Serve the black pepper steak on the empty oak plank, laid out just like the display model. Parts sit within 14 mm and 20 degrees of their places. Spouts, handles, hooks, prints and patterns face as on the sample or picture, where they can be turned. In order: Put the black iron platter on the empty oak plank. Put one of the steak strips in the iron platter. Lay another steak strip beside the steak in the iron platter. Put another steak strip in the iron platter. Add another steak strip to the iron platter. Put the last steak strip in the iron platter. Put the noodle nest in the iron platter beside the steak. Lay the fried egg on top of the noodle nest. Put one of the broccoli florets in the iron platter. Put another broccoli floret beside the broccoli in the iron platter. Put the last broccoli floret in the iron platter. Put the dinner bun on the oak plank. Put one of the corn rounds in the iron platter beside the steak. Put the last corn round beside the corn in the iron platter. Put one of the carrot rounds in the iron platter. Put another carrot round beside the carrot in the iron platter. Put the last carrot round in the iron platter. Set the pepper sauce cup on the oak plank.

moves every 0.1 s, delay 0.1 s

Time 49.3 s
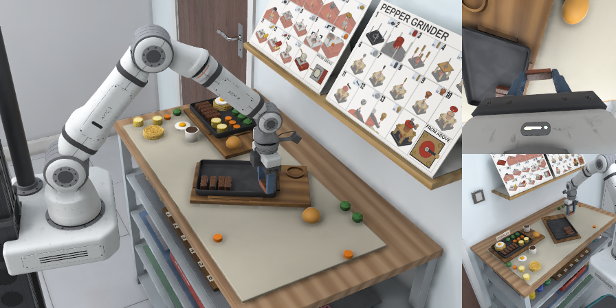C534 R520757592501600499529499404054e448640578

R457504540501521501500
R464510534500515500500
R478515520500509501500
R492515508
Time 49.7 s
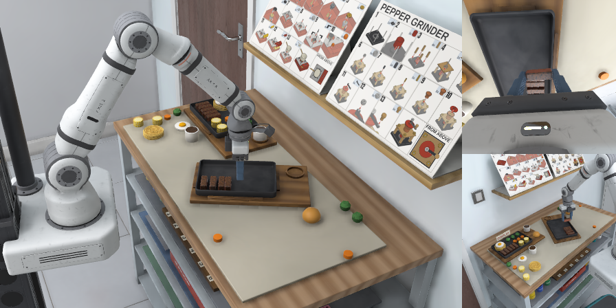C534 R503758608501600500499500400054e439635585

R499510500
hold
hold
hold
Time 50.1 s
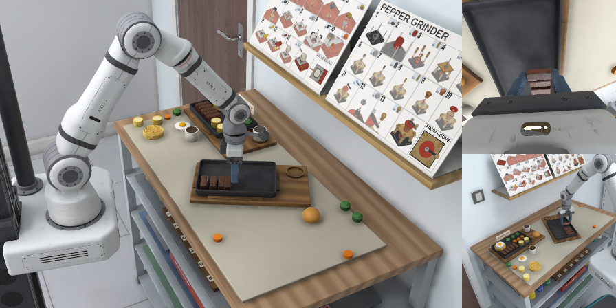C534 R500762610500600500495500400054e440636587

R502505500
R503510499
R503516499
R502518500
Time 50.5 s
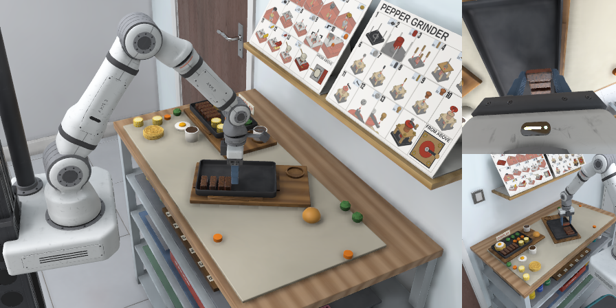C534 R501764610500600500496500400054e441637587

R500516500
R500511500500500500510
R499505500500500500505
R500501500
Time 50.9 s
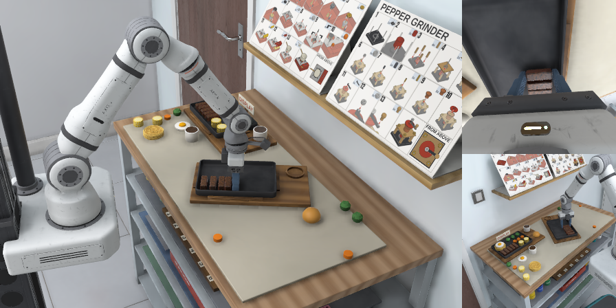C534 R501770610499600500496500400054e445640588

hold
hold
hold
hold
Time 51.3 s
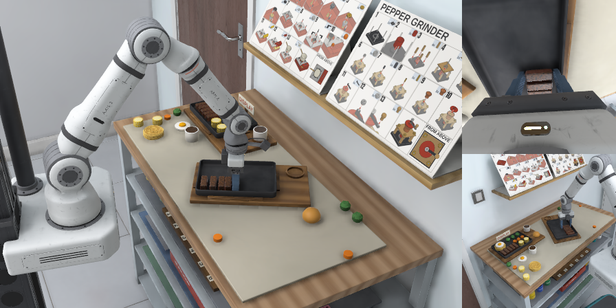C534 R501771610500600500496500400059e445640588

hold
R500490500
R499480501
R493466507
R484460517500499500503
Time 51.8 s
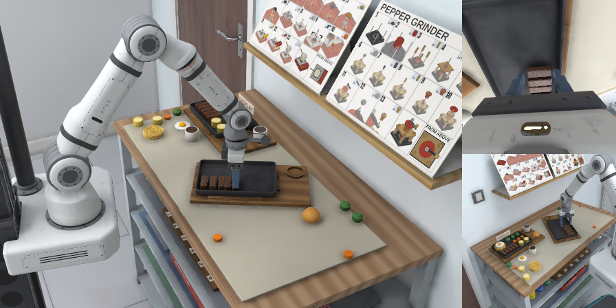C534 R501765610500600500496500400059e443639588

R471467532500497500500
R460481544500495500507
R455492551500494500500
R454497552501494500506
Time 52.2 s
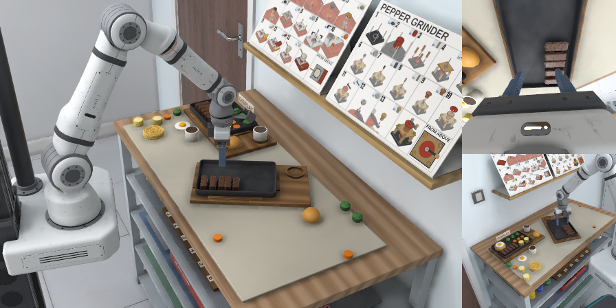C534 R489754625500600500500500400066e431632589

R454500552501494501500
R454503552500494501506
R454504553500493501500
R454505552501492500506
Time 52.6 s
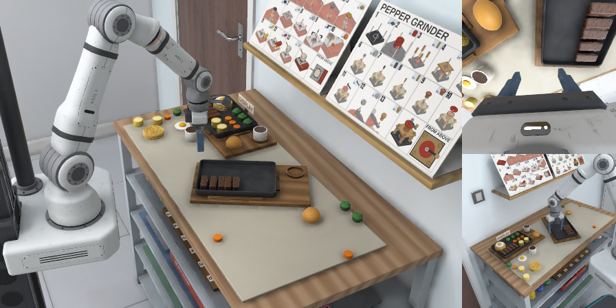C534 R470754646500600499509499400078e422631598

R454505552501492500500
R454506552501493501505
R454507553500493501500
R454508552500494500503
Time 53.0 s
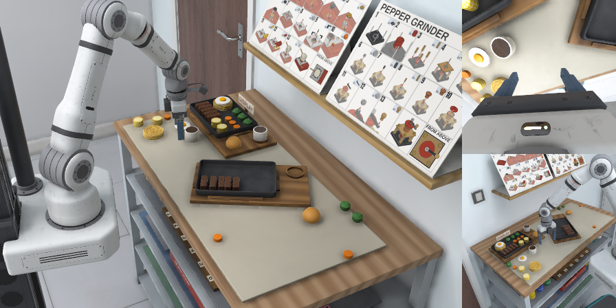C534 R452756667500600500520500402089e416633608

R454509552501494500500
R455511551501495501500
R459515546501495501500
R466518539
